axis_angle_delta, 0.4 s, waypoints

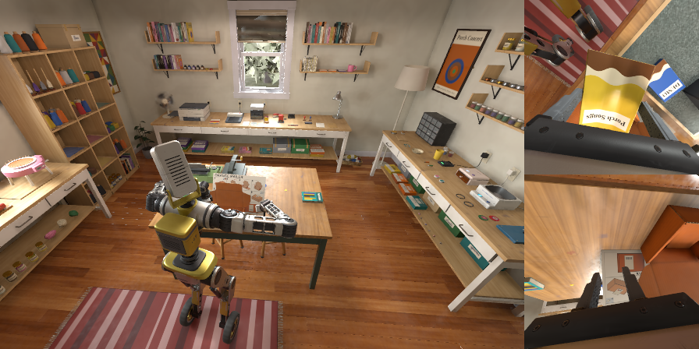R 445 -268 150, 53 31 -79, -51 86 0, 38. L 348 112 134, 0 0 -100, 73 68 0, 101. Base. Camera -634 -618 1234, 79 25 -56, 31 -95 0

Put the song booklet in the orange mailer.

right position: 0.0 0.0 0.0; rotation: 0.90 0.15 0.40 0.1
left position: 4.1 -8.6 0.6; rotation: -0.02 0.01 -1.00 18.2; gripper: 9.6
base: 0.0 0.0 0.0
